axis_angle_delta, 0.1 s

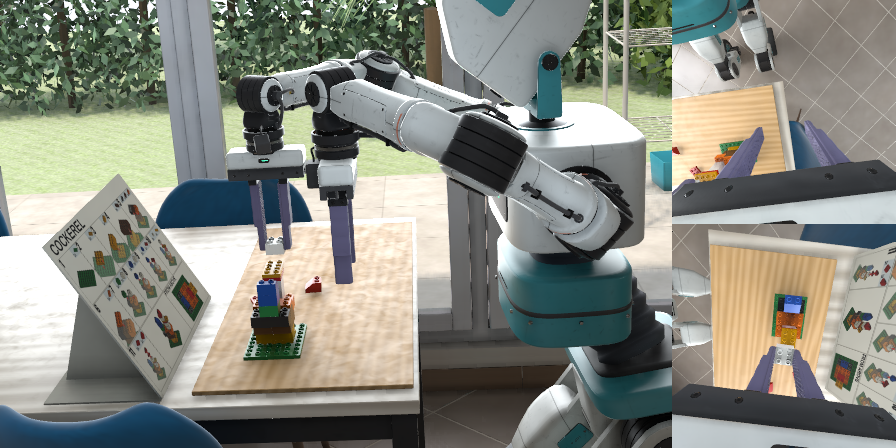R 520 -65 174, -1 -1 -100, 99 -11 -1, 31. L 400 201 220, 0 0 -100, 7 100 0, 76. Base. Camera 387 1606 733, 1 -95 -30, -100 1 -7

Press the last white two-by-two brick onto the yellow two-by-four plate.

right position: 0.8 2.2 -0.8; rotation: 0.09 -0.24 0.97 2.1; gripper: 2.1
left position: 0.0 0.0 0.0
base: 0.0 0.0 0.0
